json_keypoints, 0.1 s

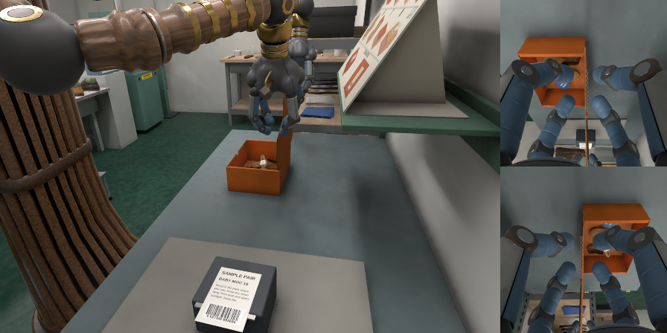R 717 -121 250, 1 26 -97, -62 76 20, 39, tips 0 -30 179, 29 0 179, 0 29 179, -29 0 179. L 760 228 249, -6 -26 -96, 79 58 -20, 40, tips 0 30 179, 30 0 179, 0 -30 179, -30 0 179. Base. Camera 757 -877 500, -13 89 -44, 99 13 -4
{"right": {"points": [715.0, -152.6, 365.4, 735.1, -144.1, 243.7, 698.4, -98.8, 255.3], "thumb": [0.0, -29.6, 179.2], "index": [29.3, 0.0, 178.7], "middle": [0.2, 29.5, 179.0], "ring": [-29.5, 0.3, 178.6]}, "left": {"points": [766.4, 259.0, 364.8, 783.2, 245.2, 243.1, 735.9, 210.7, 255.1], "thumb": [0.0, 29.5, 178.7], "index": [30.0, -0.1, 178.8], "middle": [0.5, -29.8, 178.6], "ring": [-29.9, -0.3, 178.7]}, "base": [0.0, 0.0, 0.000]}

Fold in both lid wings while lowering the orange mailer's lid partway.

{"right": {"points": [721.8, -147.2, 341.9, 739.7, -138.7, 219.8, 703.1, -92.8, 232.4], "thumb": [0.0, -29.9, 179.3], "index": [29.7, 0.0, 178.9], "middle": [0.2, 29.8, 179.1], "ring": [-29.8, 0.3, 178.8]}, "left": {"points": [774.4, 251.4, 341.0, 788.9, 238.2, 218.8, 741.0, 204.1, 231.6], "index": [30.4, -0.1, 178.8], "middle": [0.3, -30.4, 178.7], "ring": [-29.8, -0.3, 178.7]}}
